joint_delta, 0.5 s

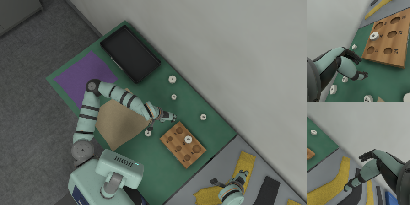R joints 170 88 -119 94 -103 90 -172, 584 -312 276, 0 1 -100, 100 0 0, 81, tips 13 -10 103, 18 89 104, 3 90 105. L joints 111 71 -69 116 101 -76 64, 574 101 80, 0 0 -100, -84 54 -1, 36, tips 12 -15 105, 18 -64 105, 4 -64 106. Torso joints 73. Base. Camera 256 -149 1555, 21 24 -95, 77 -64 1

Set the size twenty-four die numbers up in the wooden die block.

R499499500499500499500500t500500500 L411642519566486568422502t500501500i500499500m500500500 B500500500
